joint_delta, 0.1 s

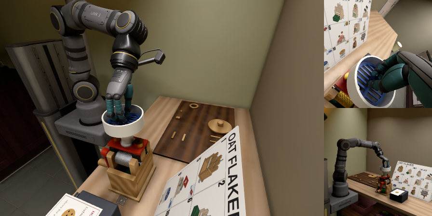R joints -36 -2 -52 102 -40 71 85, 402 -210 245, 3 -2 -100, 0 -100 2, 9, tips 12 28 105, 18 49 106, 4 50 105. Torso joints 528. Base. Camera 602 -468 453, -31 80 -51, 94 35 -2

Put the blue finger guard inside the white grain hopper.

R500501500499501500499503t500498500i500502500m500502500 B500500500
